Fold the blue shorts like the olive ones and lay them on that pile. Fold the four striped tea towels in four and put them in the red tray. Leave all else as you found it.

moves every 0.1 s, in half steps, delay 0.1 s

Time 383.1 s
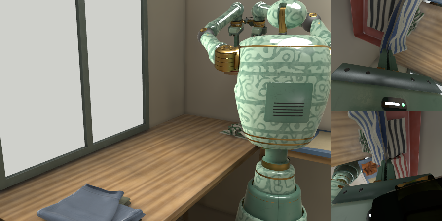C514 R637538769510594532552468579004e686503706 L610537787510594532448532421004e557520727

R530518547506502500500 L526516545508500500500
R525528541508502500500 L521526539510500500500
R525532537508502498500 L519530537510500500500
R525532537508500498500 L521530537508500500500
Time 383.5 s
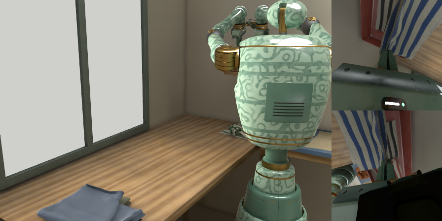C514 R643542779510593536552465578004e686508708 L616541797511593535448536423004e567523729

R525534537508500500500 L521532537508500500500
R525534537508500500500 L519532535510500500500
R523540533506500500500 L517536531
R519544527506500500500 L515542527508498500500
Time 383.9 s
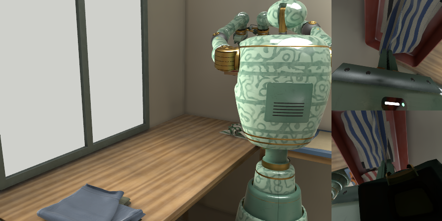C514 R648549787511591540552460576004e688513711 L620548805511591540448540424004e574526729

R519546525506502500500 L515544525508498500500
R519546523506502500500 L515544523506500500500
R517544519 L511542520504500500500
R512542514 L508538514
